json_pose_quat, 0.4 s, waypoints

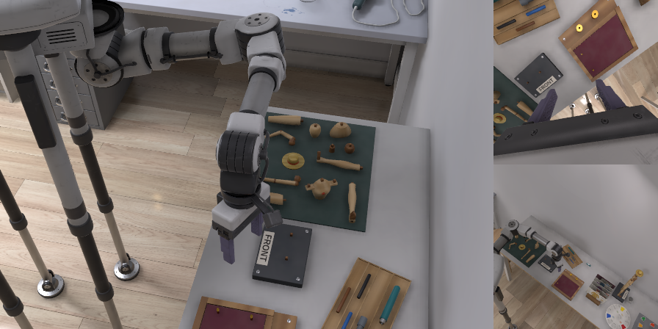R 458 -476 199, -1 -11 -99, -76 -64 8, 74. Base. Camera 342 -1086 1098, 14 66 -74, 98 -21 -1
{"arm": {"position": [0.458, -0.476, 0.199], "rotation": [0.050, 0.907, -0.418, 0.018], "gripper": 0.074}, "base": [0.000, 0.000, 0.000]}

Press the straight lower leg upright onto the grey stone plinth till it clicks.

{"arm": {"position": [0.580, -0.387, 0.168], "rotation": [0.170, 0.793, -0.582, 0.059], "gripper": 0.038}}
